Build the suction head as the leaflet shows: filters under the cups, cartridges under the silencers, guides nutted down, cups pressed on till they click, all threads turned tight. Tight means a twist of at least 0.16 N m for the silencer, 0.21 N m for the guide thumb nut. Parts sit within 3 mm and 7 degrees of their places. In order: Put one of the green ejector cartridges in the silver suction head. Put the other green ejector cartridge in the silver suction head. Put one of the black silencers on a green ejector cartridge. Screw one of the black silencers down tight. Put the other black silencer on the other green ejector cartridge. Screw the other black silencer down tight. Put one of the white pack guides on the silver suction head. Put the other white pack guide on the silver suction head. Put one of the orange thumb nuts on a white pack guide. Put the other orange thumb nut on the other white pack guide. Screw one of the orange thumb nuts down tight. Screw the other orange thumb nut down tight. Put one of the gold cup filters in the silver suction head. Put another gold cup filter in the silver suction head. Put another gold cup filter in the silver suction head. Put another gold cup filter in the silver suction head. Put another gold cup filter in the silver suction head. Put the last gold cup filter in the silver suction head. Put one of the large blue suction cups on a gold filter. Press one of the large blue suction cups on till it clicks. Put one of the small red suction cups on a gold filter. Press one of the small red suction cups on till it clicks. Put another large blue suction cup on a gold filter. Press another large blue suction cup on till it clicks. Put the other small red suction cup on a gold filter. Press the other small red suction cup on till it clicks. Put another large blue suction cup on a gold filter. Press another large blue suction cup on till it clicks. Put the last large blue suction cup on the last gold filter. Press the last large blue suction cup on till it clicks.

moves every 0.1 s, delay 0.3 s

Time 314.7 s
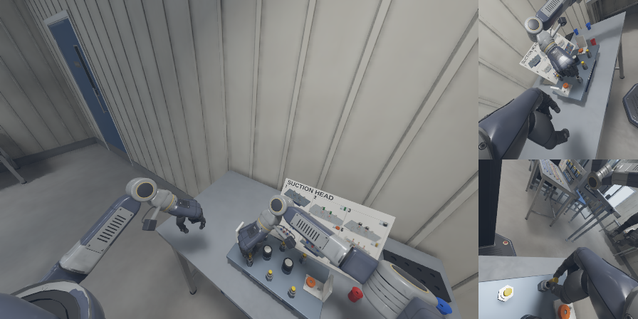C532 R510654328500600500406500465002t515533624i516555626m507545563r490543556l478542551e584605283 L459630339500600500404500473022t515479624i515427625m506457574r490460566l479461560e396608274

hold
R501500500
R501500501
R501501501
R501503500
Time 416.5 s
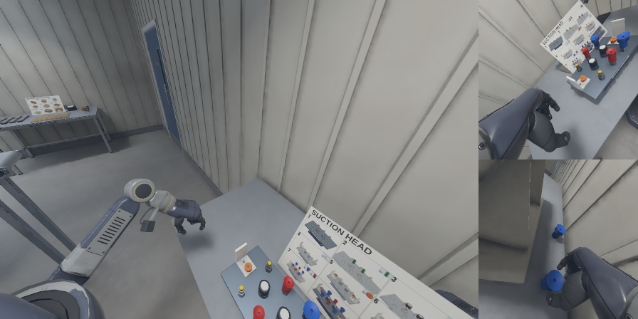C532 R654678293499600500473500596030t515516624i515578625m506544574r490541566l479539559e608617218 L458630338500600500404500472029t515484624i515423625m506456574r490460566l479461560e397611274

R499499499t500504500i500495500
Rt500501500i500499500
Rm500500499r500500499l500500499
R500497499m500500498
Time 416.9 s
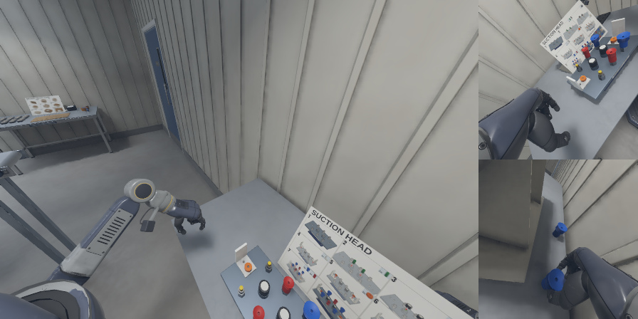C532 R654679293500600500473500596025t515519624i515573626m506544574r490541566l479539559e608617218 L458630338500600500404500472029t515484624i515423625m506456574r490460566l479461560e397611274

R500487499t500503500i500497500
R499474499r500500499
R499460499i500497499
R499450499e510487490
R500446499e512483491
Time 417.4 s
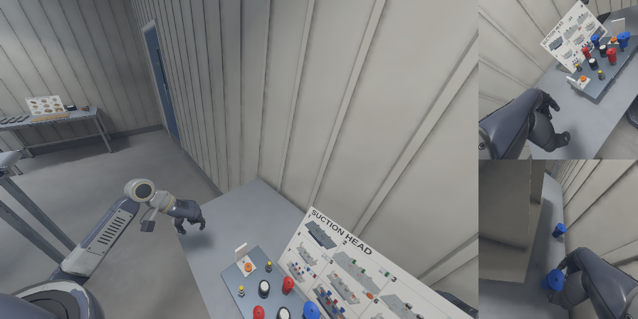C532 R654675293500600500473500596024t515519625i515573626m506544572r490540565l479539558e608616217 L458630338500600500404500472029t515484624i515423625m506456574r490460566l479461560e397611274

R499446499i500498500e512483494
R499446500e513482496
R499446500e514480498
R499446499e514478500
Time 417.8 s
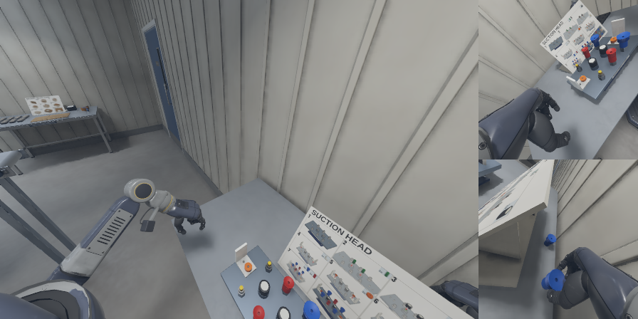C532 R654653293500600500473500596024t515519625i515572625m506544572r490540564l479539558e613610213 L458630338500600500404500472029t515484624i515423625m506456574r490460566l479461560e397611274

R499446499e514476501
R499446500e514475503
R496447500e513475504
R485452503e509480502
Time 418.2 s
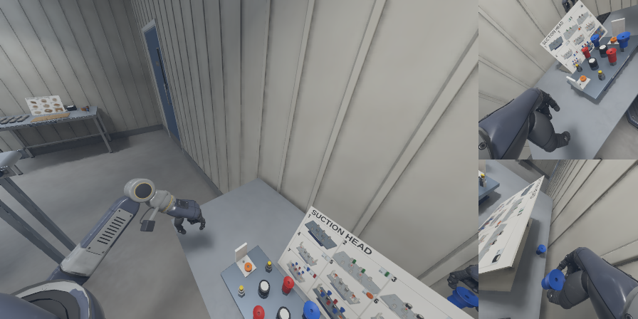C532 R654629293500600500473500596024t515520625i515573626m506544572r490540564l479539558e619601212 L458630338500600500404500472029t515484624i515423625m506456574r490460566l479461560e397611274

R473460506e506486501
R460475509e501497500
R452489511e498506501
R448497512e496510502
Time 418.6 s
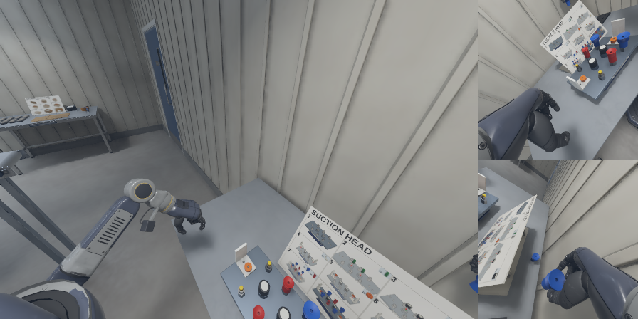C532 R650607294500600500473500596024t515520625i515573626m506544572r490540564l479539558e623592213 L458630338500600500404500472029t515484624i515423625m506456574r490460566l479461560e397611274

R447499512e497509505
R448499512e498508507
R448500512e499506511
R448500513e501503514
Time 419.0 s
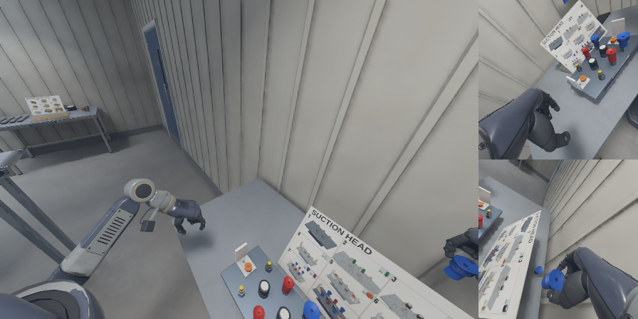C532 R632603298500600500473500596024t515520625i515573626m506544572r490540564l479539558e623594213 L458630338500600500404500472029t515484624i515423625m506456574r490460566l479461560e397611274

R448499513e502500517
R448499512e503498521
R448499512e503497525
R448499512e503495530
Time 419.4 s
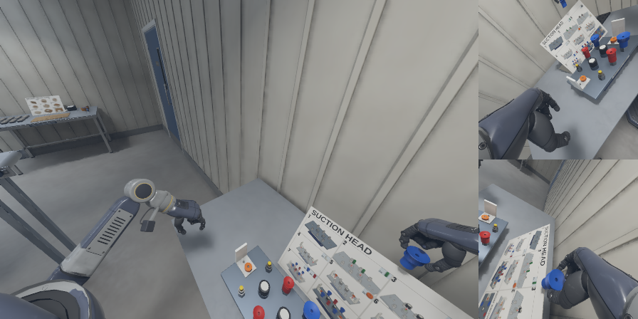C532 R606603305500600500473500596024t515520625i515573626m506544572r490540564l479539558e623596220 L458630338500600500404500472029t515484624i515423625m506456574r490460566l479461560e397611274

R448499512e502492534
R448500512e500491538
R448499512e498490542
R448499512e494488547
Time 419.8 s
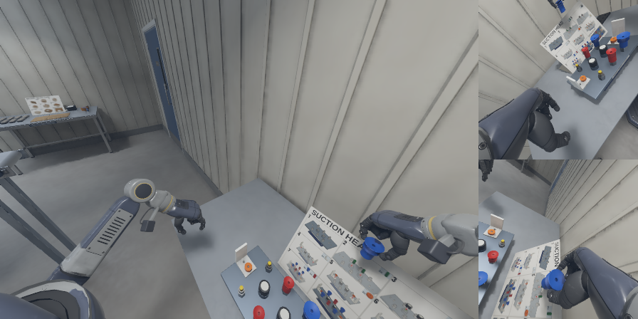C532 R583603311500600500473500596024t515520625i515573626m506544572r490540564l479539558e624594233 L458630338500600500404500472029t515484624i515423625m506456574r490460566l479461560e397611274

R448499512e490486549
R448500512
R448501512
R449505511
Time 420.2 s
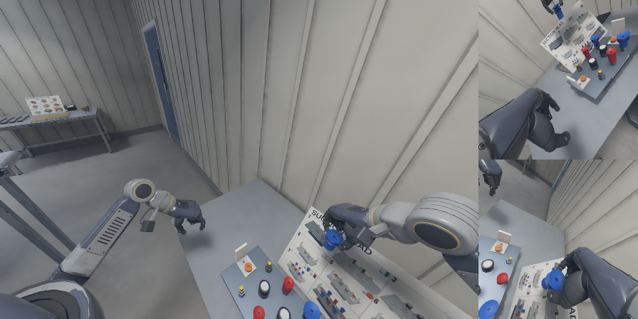C532 R563602316500600500473500596024t515520625i515573626m506544572r490540564l479539558e623590247 L458630338500600500404500472029t515484624i515423625m506456574r490460566l479461560e397611274

R453512511e473496539
R465527508e481508521
R479541504e488520504
R491550500e496527491
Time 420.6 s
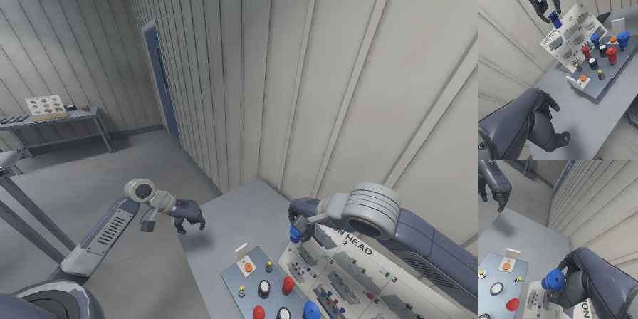C532 R537604322500600499473501596024t515520625i515573626m506544572r490540564l479539558e610584273 L458630338500600500404500472029t515484624i515423625m506456574r490460566l479461560e397611273

R499553498e500529483
R502553498e501529479
R502551499e499526480
R501542499e499521484
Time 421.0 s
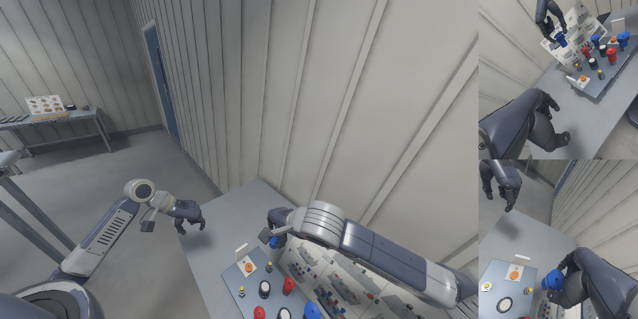C532 R528623324500600499473501596024t515520625i515573626m506544572r490540564l479539558e607594271 L458630338500600500404500472029t515484624i515423625m506456574r490460566l479461560e398611273

R501530498e498514489
R500515498
R500504499
R501500499
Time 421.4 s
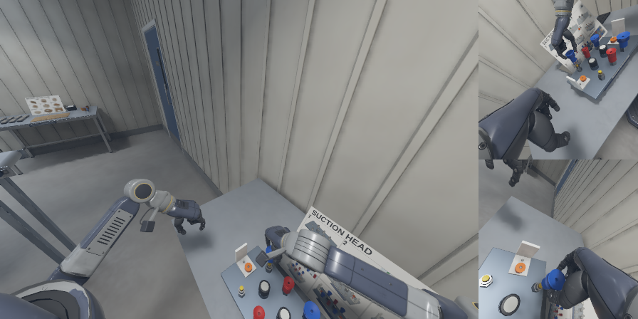C532 R528644324500600500473500596024t515520625i515573626m506544572r490540564l479539558e607604265 L458630338500600500404500472029t515484624i515423625m506456574r490460566l479461560e397611273

hold
hold
hold
R501499498
hold
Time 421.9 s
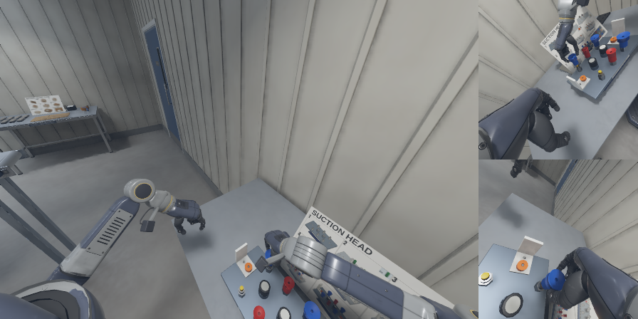C532 R529646324500600500473500596024t515520625i515573626m506544572r490540564l479539558e607604264 L458630338500600500404500472029t515484624i515423625m506456574r490460566l479461560e397611273

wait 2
R501501499
R501503499
R501504499
R501505499
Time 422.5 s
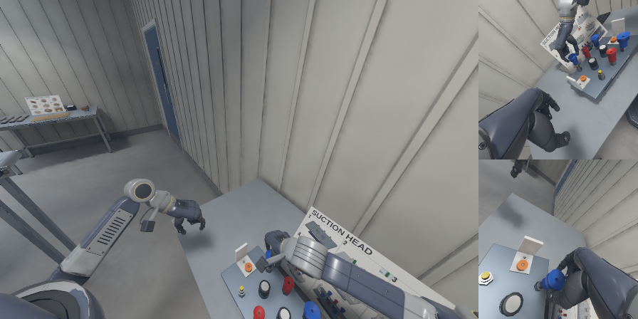C532 R529647324500600500473500596024t515520625i515573626m506544572r490540564l479539558e607604264 L458630338500600500404500472029t515484624i515423625m506456574r490460566l479461560e397611273

R500505499
R500505499
R501505499
R501505499
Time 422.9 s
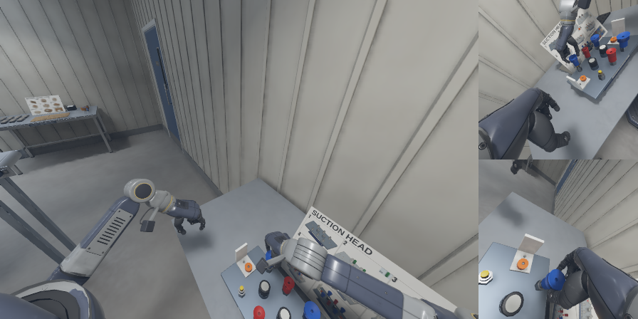C532 R529649324500600500473500596024t515520625i515573626m506544572r490540564l479539558e607606263 L458630338500600500404500472029t515484624i515423625m506456574r490460566l479461560e397611273

R500505499
R500505499
R500504498
R501504498
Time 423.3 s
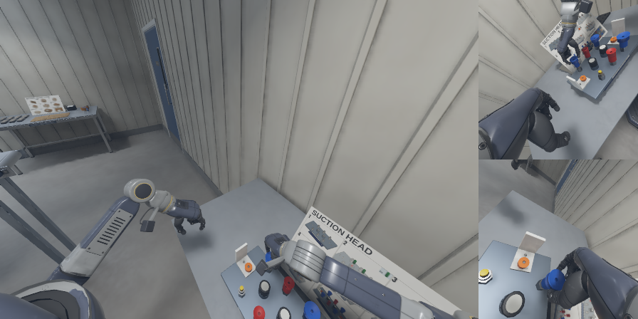C532 R529651324500600500473500596024t515520625i515573626m506544572r490540564l479539558e607606262 L458630338500600500404500472029t515484624i515423625m506456574r490460566l479461560e397611273

R501505499
R501505499
R500504499
hold
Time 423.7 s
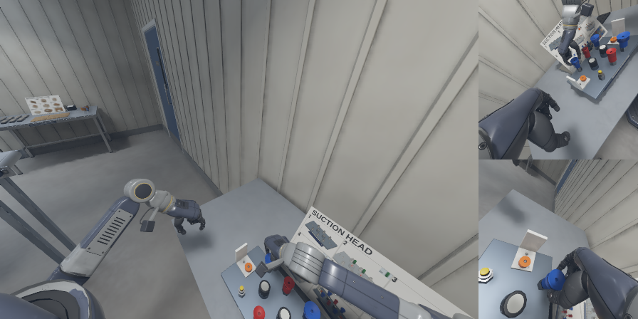C532 R529654324500600500473500596023t515520625i515573626m506544572r490540564l479539558e606608261 L458630338500600500404500472029t515484624i515423625m506456574r490460566l479461560e397611273

hold
hold
Rt500501500i500499500
Rt500501500i500499500
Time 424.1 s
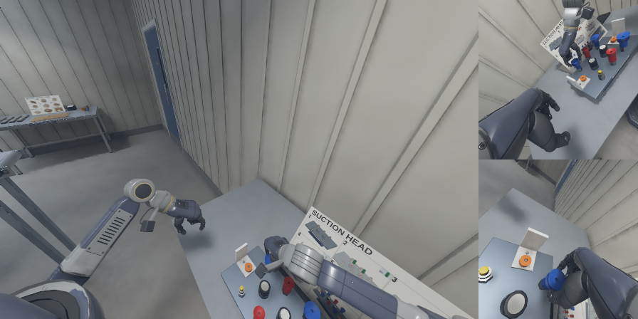C532 R529655324500600500473500596024t515520625i515573626m506544572r490540564l479539558e606608261 L458630338500600500404500472029t515484624i515423625m506456574r490460566l479461560e397611273

Rt500499500i500501500
R501498499t500497500i500503500
R501489499t500496500i500504500
R500481498e503490507
R500486498t500499500m500500501r500500501l500500501
Rm500500502
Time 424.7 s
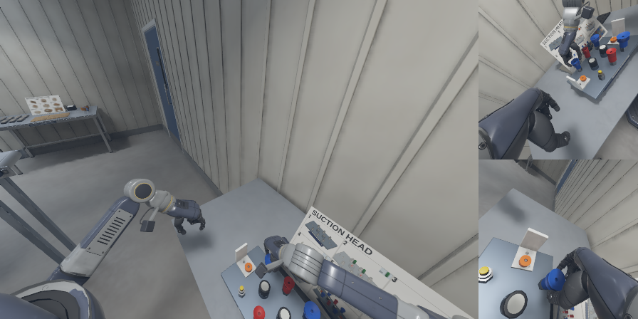C532 R529653324500600500473500596028t515517625i515576626m506544572r490540564l479539558e606608261 L458630338500600500404500472029t515484624i515423625m506456574r490460566l479461560e397611273

R501499499r500500501
Rr500500501
hold
hold
Rt500509500i500491500
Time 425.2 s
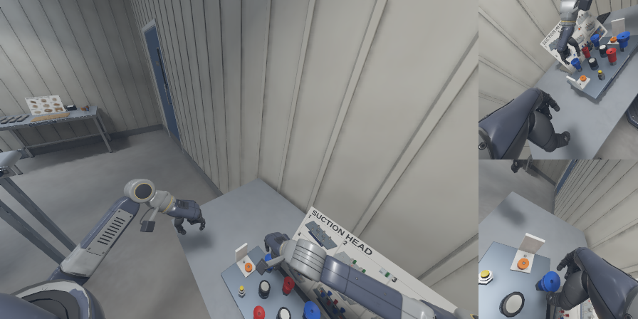C532 R529649324500600500473500596030t515516625i515578626m506544574r490540566l479539559e607606263 L458631338500600500404500472029t515484624i515423625m506456574r490460566l479461560e397611273

Rt500513500i500487500
Rt500513500i500488500
Rt500503499i500496499r500500499
Rt500502499i500497499r499500500
Rt500501499i500496499
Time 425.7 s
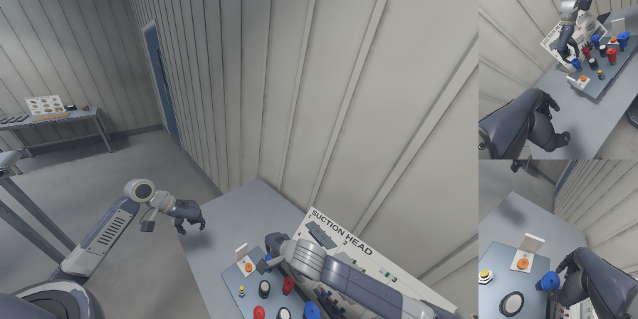C532 R529649324500600500473500596013t515527625i515566626m506544574r490540566l479539559e607605263 L458631338500600500404500472029t515484624i515423625m506456574r490460566l479461560e397611273

Ri500497500m500500499r500500499l500500499
R500500499t500501500m500500498
R500504499i500501501m500500501r500500501l500500501
R500509499i500499500m500500501r500500501l500500501
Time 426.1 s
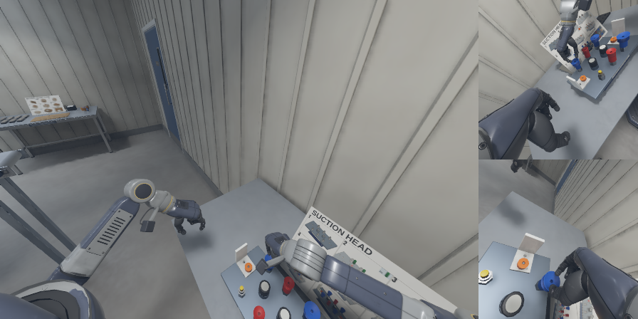C532 R529649324500600500473500596009t515529624i515562625m506544574r490540565l479539559e607606263 L458631338500600500404500472029t515484624i515423625m506456574r490460566l479461560e397611273

R500512498i500501500
R501515498t500501500
R502516498t500502501
Rt500501500i500500501
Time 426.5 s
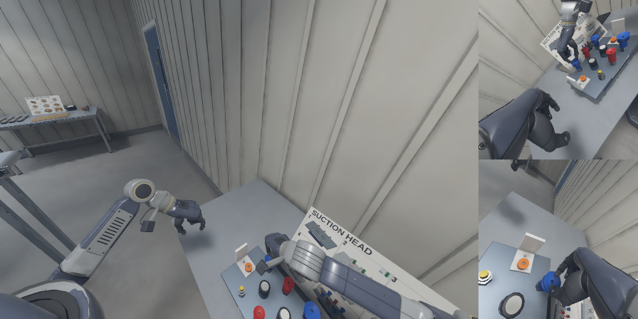C532 R529651325499600501473499596009t515529624i515561625m506544574r490540566l478539559e607607263 L458631338500600500404500472029t515484624i515423625m506456574r490460566l479461560e398611274

Ri500499500m500500499r500500499l501500499
Rm500500498
R502514498r500500499
R502505498t500497501i500505501
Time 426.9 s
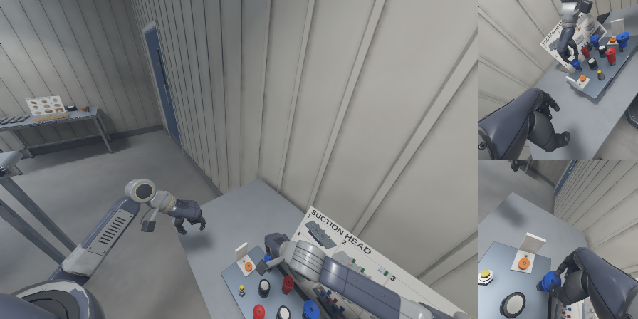C532 R529651325499600501473498596009t515529624i515562625m506544574r490540566l478539559e607607263 L458631339500600500404500472029t515484624i515423625m506456574r490460566l479461560e398611275

R502495498t500489501i500514501m500500501r500500501
R501483498t500483501i500519501m500500502l500500501
R500472498t500486500i500516500e502486511
R499460498500501498500e500479520
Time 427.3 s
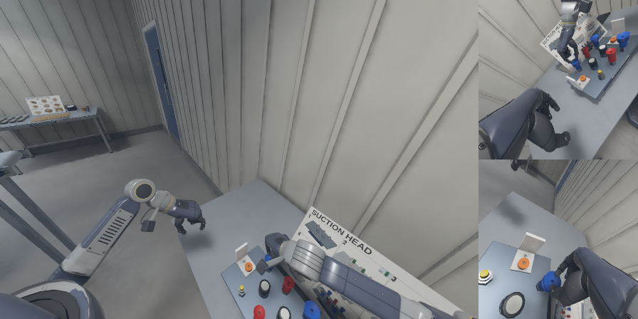C532 R529650324500600500473500596015t515526624i516567626m506544573r490540565l479539559e607606262 L458631338500600500404500472029t515484624i515423625m506456574r490460566l479461560e398611274

R499451498500503496500e496475527
R501448497500503494500e494471528
R505449497500503494500e496469524
R515454493500503495500e504471512
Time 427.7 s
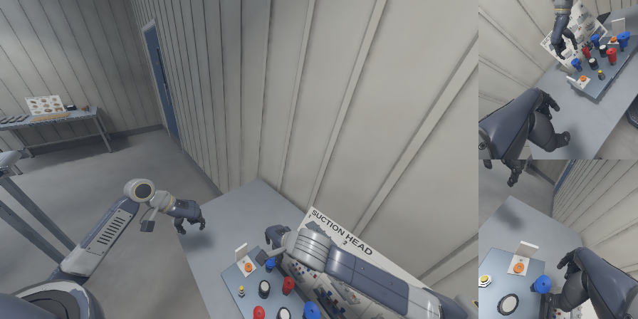C532 R529633324503600500475501597036t515512624i516582626m506544574r490540566l479539559e606598270 L458630338500600500404500472029t515484624i515423625m506456574r490460566l479461560e397611274

R527460487500504495500
R537469483499504495500
R544478481499503495500
R546482480500503494500e525491470
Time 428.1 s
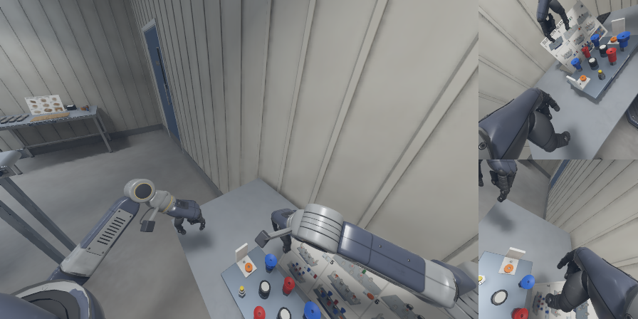C532 R536613321511599500481502598037t515512624i516582626m506544574r490540566l479539559e608586275 L458630338500600500404500472029t515484624i515423625m506456574r490460566l479461560e398611273

R546483480500503494500e524489467
R545483480500503494500e525482462
R545483480500504495500e525479456
R545483480500504495500e519484455
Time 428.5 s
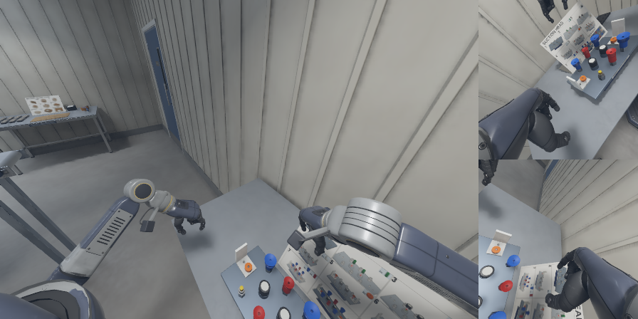C532 R555604313519598499486504599037t515512624i516582626m506544574r490540566l479539559e618582263 L458630338500600500404500472029t515484624i515423625m506456574r490460566l479461560e397611273

R545483480500503494500e513497458
R545483480500503494500e508506461
R545483480500503495500e505506460
R545484481500504495500e504504459
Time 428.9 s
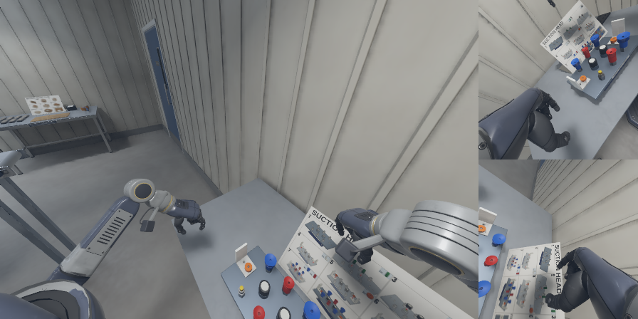C532 R576596305527596499491504600037t515512624i516582626m506544574r490540566l479539559e627576243 L458630338500600500404500472029t515484624i515423625m506456574r490460566l479461560e397611274

R545486481501504494500e500504461
R546491481501503494500e497508458
R548498482500503494500
R548507484501503495500
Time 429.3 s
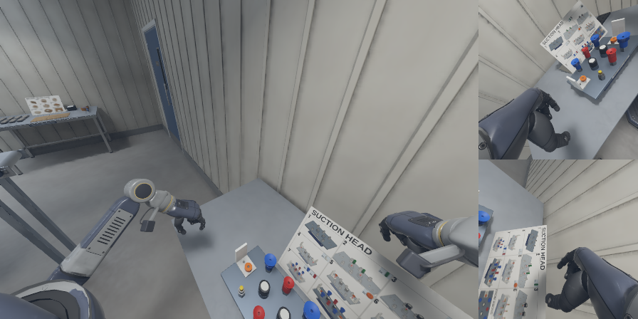C532 R594590298533594498496504600037t515512624i516582626m506544574r490540566l479539559e629578230 L458630338500600500404500472029t515484624i515423625m506456574r490460566l479461560e397611274

R547515487501503495500
R546520489501504494500e484524469
R543524492501503494500e483523474
R538530497501503494500e482525482
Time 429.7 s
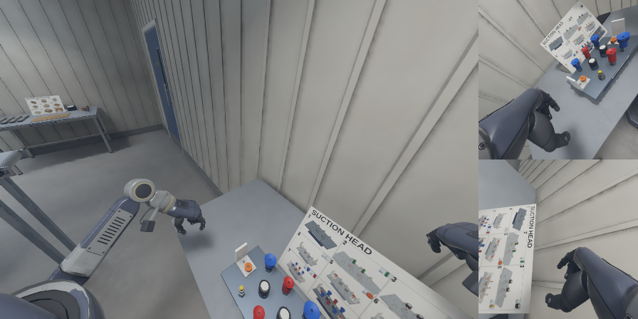C532 R615591291540592497501502600037t515512624i516582626m506544574r490540566l479539559e626585212 L458630338500600500404500472029t515484624i515423625m506456574r490460566l479461560e397611274

R533534503501503494500e483526490
R522531507501502496500e487521496
R512524508
R505512505
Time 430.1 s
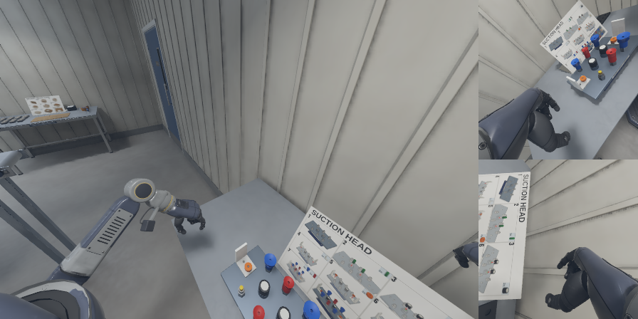C532 R636605289548587496507501600037t515512624i516582626m506544574r490540566l479539559e616598200 L458630338500600500404500472029t515484624i515423625m506456574r490460566l479461560e397611274

R500503501
hold
hold
hold
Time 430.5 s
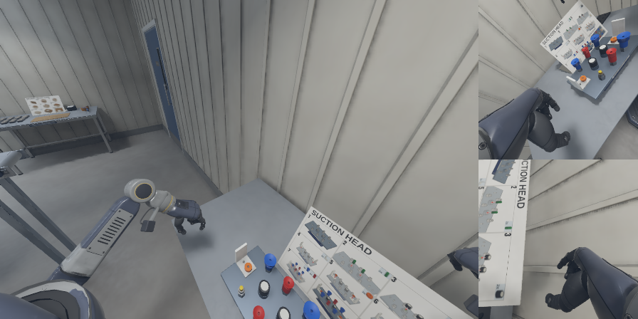C532 R639612292550587496507500600037t515512624i516582626m506544574r490540566l479539559e614602200 L458631338500600500404500472029t515484624i515423625m506456574r490460566l479461560e397611274

hold
R499500500
hold
hold
hold
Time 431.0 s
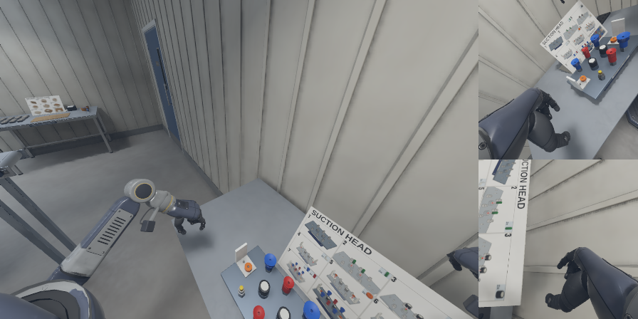C532 R639612292550587496507500600037t515512624i516582626m506544574r490540566l479539559e614602200 L458631338500600500404500472029t515484624i515423625m506456574r490460566l479461560e397611274

Re497509505
Re491523515
R499499500e487531523
Re485530526
R500500499500500499500e484528526
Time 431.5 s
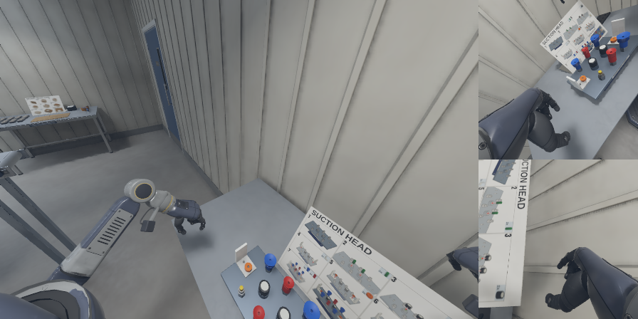C532 R639612292550587496507500600037t515512624i516582626m506544574r490540566l479539559e613604201 L458630338500600500404500472029t515484624i515423625m506456574r490460566l479461560e397611274

Re484525526
Re484521527
R499499499500500500500e484517527
Re484515527
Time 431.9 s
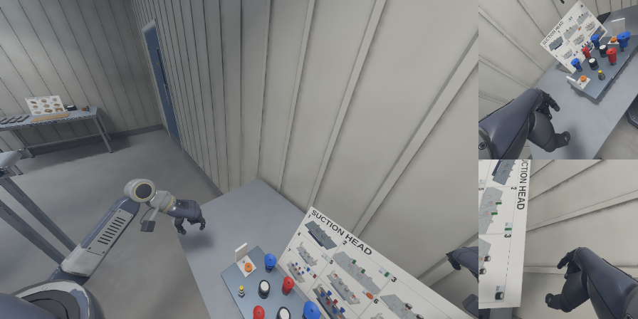C532 R639611292550587497507500600037t515512624i516582626m506544574r490540566l479539559e605619214 L458630338500600500404500472029t515484624i515423625m506456574r490460566l479461560e397611274

Re485513525
Re491507517
hold
hold
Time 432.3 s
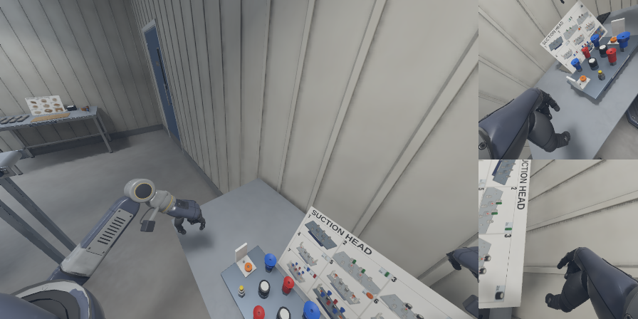C532 R639611292550587497507500600037t515512624i516582626m506544574r490540566l479539559e598627225 L458630338500600500404500472029t515484624i515423625m506456574r490460566l479461560e397611274

hold
B498500500
B493500500
B485499501
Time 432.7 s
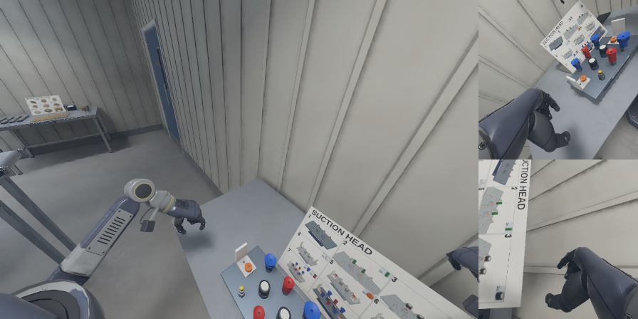C532 R639611292550587497507500600037t515512624i516582626m506544574r490540566l479539559e597627227 L458630338500600500404500472029t515484624i515423625m506456574r490460566l479461560e397611274

B477498502
B470497502
B463497502
B456497503
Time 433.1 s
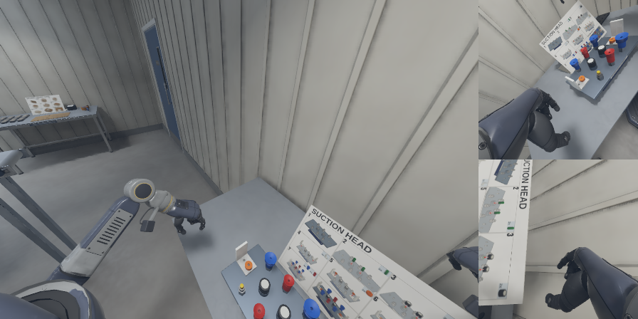C532 R639611291550587496507500600037t515512624i516582626m506544574r490540566l479539559e597627225 L458631338500600499404500472029t515484624i515423625m506456574r490460566l479461560e397611272

R500500499 B450497504
B445496504
B441496504
B437495504
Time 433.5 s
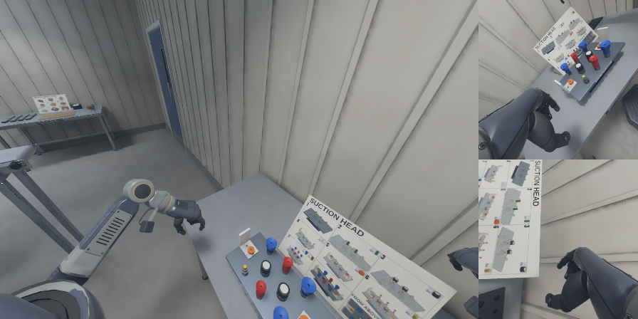C532 R639611291550587497507500600037t515512624i516582626m506544574r490540566l479539559e596627223 L458630338500600500404500472029t515484624i515423625m506456574r490460566l479461560e396611270

B434495504
B432495505
B431495505
B430495505
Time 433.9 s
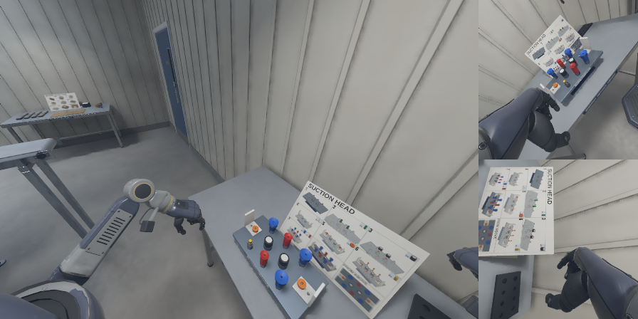C532 R639611292550586497507500600037t515512624i516582626m506544574r490540566l479539559e596627223 L458630338500600500404500472029t515484624i515423625m506456574r490460566l479461560e397611269

B431495505
B433495505
B435495504
B437495504
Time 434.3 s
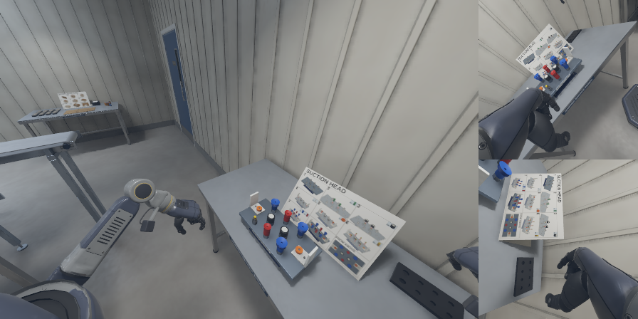C532 R639611292550586497507500600037t515512624i516582626m506544574r490540566l479539559e597627227 L458630338500600500404500472029t515484624i515423625m506456574r490460566l479461560e397611274

B442495504
B447496504
B452497503
B458497503
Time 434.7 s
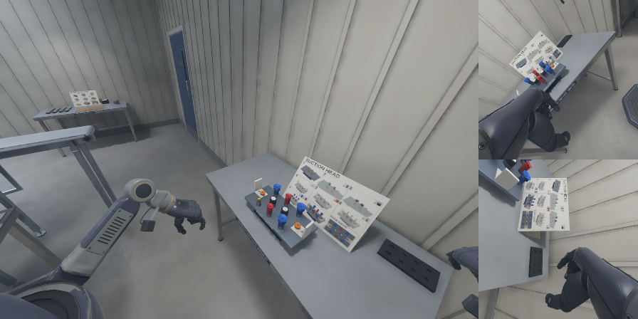C532 R639611292550586497507500600037t515512624i516582626m506544574r490540566l479539559e597627224 L458630339500600500404500472029t515484624i515423625m506456574r490460566l479461560e397611271

B465497502
B472498502
B479499501
B486499501
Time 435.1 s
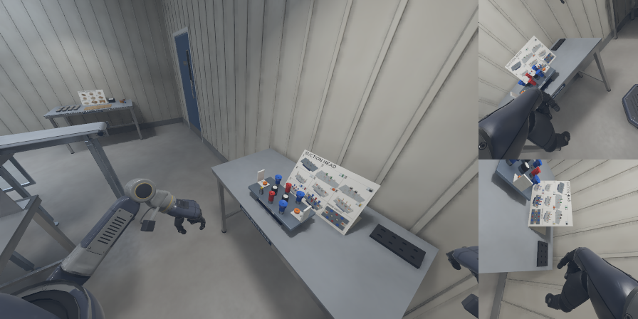C532 R639611293550586497507500600037t515512624i516582626m506544574r490540566l479539559e597627226 L458630339500600500404500472029t515484624i515423625m506456574r490460566l479461560e397611273

hold
B499498502
B499493506
B498487511
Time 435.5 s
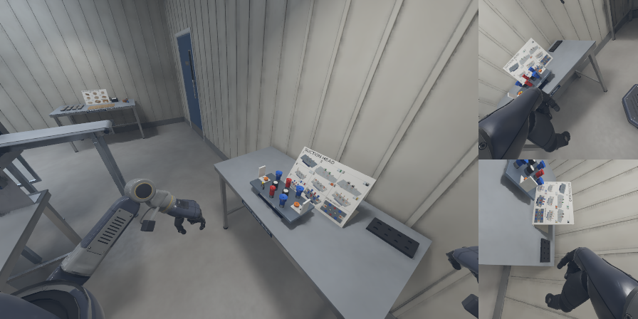C532 R639611293550586497507500600037t515512624i516582626m506544574r490540566l479539559e597627228 L458630339500600500404500472029t515484624i515423625m506456574r490460566l479461560e397611275

B497482515
B496477519
B495472523
B495467527
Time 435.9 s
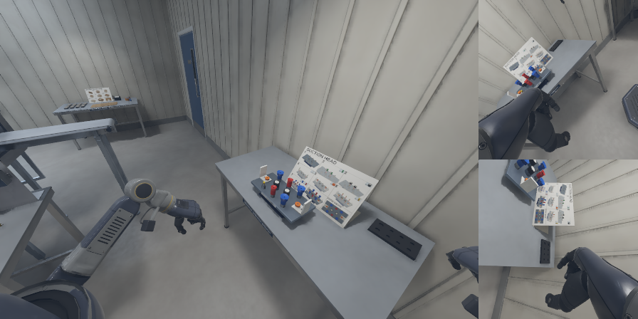C532 R639611292550586496507500600037t515512624i516582626m506544574r490540566l479539559e599627226 L458631338501600499404500472029t515484624i515423625m506456574r490460566l479461560e399611272

B494463531
B494458535
B493454538
B492450541
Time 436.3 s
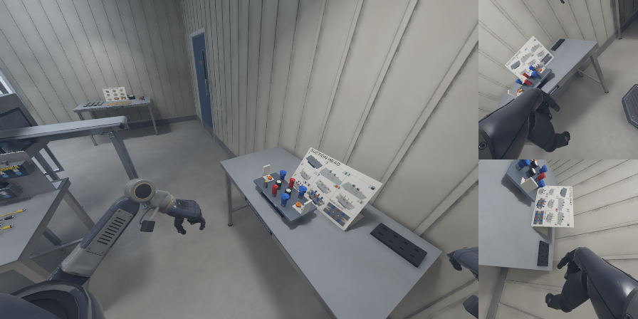C532 R639611292550586497507500600037t515512624i516582626m506544574r490540566l479539559e599627227 L458630338500600500404500472029t515484624i515423625m506456574r490460566l479461560e399611272

B492446545
B492443548
B492440550
B491437551
